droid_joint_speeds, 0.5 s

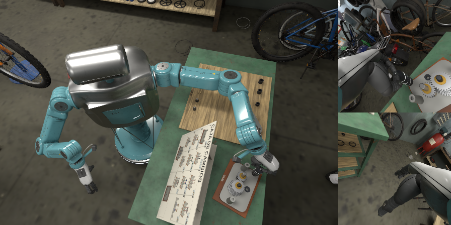R joints 31 42 -22 144 31 -107 47, 425 -226 17, -10 0 -100, 100 0 -10, 96, tips 15 -12 123, 21 106 124, 4 106 125. L joints 115 63 -86 81 58 -83 60, 632 505 190, 4 3 -100, -72 -69 -5, 1, tips 18 -34 106, 19 -56 109, 7 -45 63. Torso joints 170. Base. Camera 740 138 1026, -49 8 -87, 26 96 -6

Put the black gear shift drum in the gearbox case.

[-0.01, 0.00, 0.00, 0.00, -0.01, 0.01, 0.00, 0.00, 0.000, 0.000, 0.000, 0.000, 0.000, 0.000, 0.000, 0.000, 0.000, 0.00, -0.31, -0.08, -0.33, 0.00, 0.08, 0.02, 1.00, 0.000, 0.000, 0.000, 0.000, 0.000, 0.000, 0.000, 0.000, 0.000, 0.002, 0.000, 0.000, 0.000]
